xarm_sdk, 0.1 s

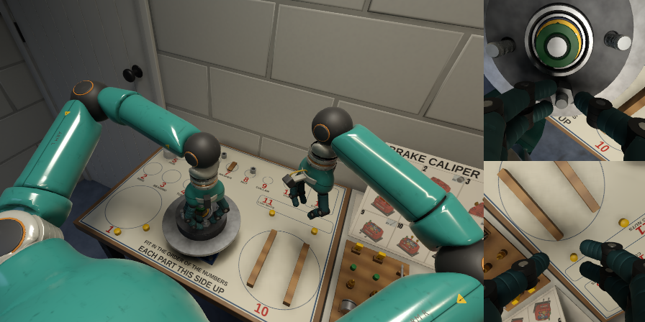R 465 -188 198, -2 -1 -100, 62 79 -1, 28, tips 0 -23 145, 12 22 146, -12 22 146. L 360 32 135, 0 1 -100, 63 -77 -1, 17, tips 0 18 145, 12 -15 145, -12 -18 147. Base. Camera 24 -195 710, 68 28 -67, 42 -91 5
right.set_servo_cartesian([464.5, -187.9, 198.4, -179.2, -0.4, 141.9])
right.set_gripper_position(188)
right.move_thumb(0.0, -22.8, 145.3)
right.move_index(11.5, 22.5, 146.5)
right.move_middle(-11.5, 22.0, 146.3)
left.set_servo_cartesian([360.2, 31.7, 134.8, -179.5, -0.1, 39.2])
left.set_gripper_position(116)
left.move_thumb(0.0, 17.7, 144.7)
left.move_index(11.5, -15.1, 145.4)
left.move_middle(-11.5, -18.1, 146.6)
base.move(0.0, 0.0, 0.0)

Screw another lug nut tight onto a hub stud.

right.set_servo_cartesian([489.1, -139.6, 191.4, -179.5, -0.1, 138.9])
right.set_gripper_position(191)
right.move_thumb(0.0, -22.1, 145.4)
right.move_index(11.5, 21.8, 145.9)
right.move_middle(-11.5, 21.9, 146.2)
left.set_servo_cartesian([368.8, 49.4, 163.8, -179.5, -0.1, 39.4])
left.set_gripper_position(135)
left.move_thumb(0.0, 20.7, 144.7)
left.move_index(11.5, -19.1, 145.4)
left.move_middle(-11.5, -21.1, 146.6)
